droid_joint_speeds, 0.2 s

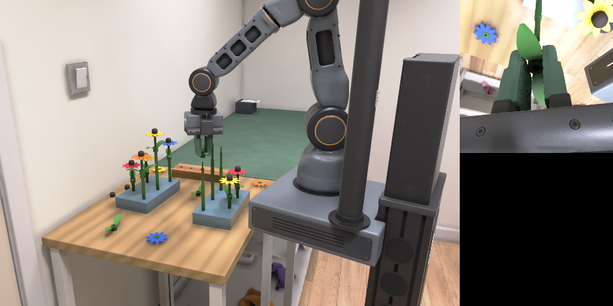R joints -26 3 131 1 45 67, 353 144 217, 2 3 -100, -67 -74 -3, 15. Torso joints 534. Base. Camera -246 964 544, 50 -81 -31, -85 -53 1

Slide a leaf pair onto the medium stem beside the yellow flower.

[0.04, -0.03, 0.12, 0.11, -0.23, -0.12, 0.84, 0.000, 0.000, 0.000, 0.00]
